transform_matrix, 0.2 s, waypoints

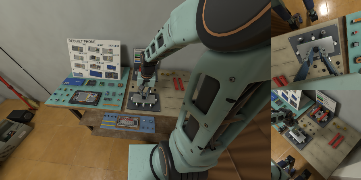R 386 76 51, 0 0 -100, 10 99 0, 21. Base. Head 0 49. Camera -2 135 559, 66 0 -75, 0 -100 0
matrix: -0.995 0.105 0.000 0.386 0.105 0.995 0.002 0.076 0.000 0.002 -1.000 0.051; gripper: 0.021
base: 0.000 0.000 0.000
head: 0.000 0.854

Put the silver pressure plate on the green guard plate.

matrix: -0.994 0.105 -0.002 0.386 0.105 0.994 0.000 0.076 0.002 0.000 -1.000 0.051; gripper: 0.036
